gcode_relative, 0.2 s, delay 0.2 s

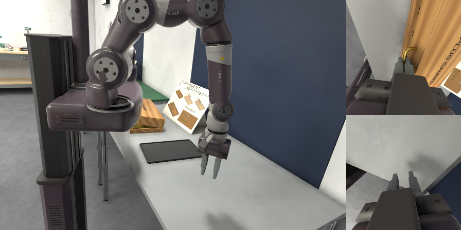R 378 -218 157, -1 0 -100, 87 -50 -1, 29. L 45 606 99, 23 3 -97, 96 17 23, 8. Base. Camera 136 -800 562, 16 93 -34, 99 -14 9

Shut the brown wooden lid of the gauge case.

T1 G91 G1 X0.5 Y0.1 Z-0.2
T2 G91 G1 X0.0 Y0.0 Z0.0 A0.0 B0.0 C0.0 S6.6
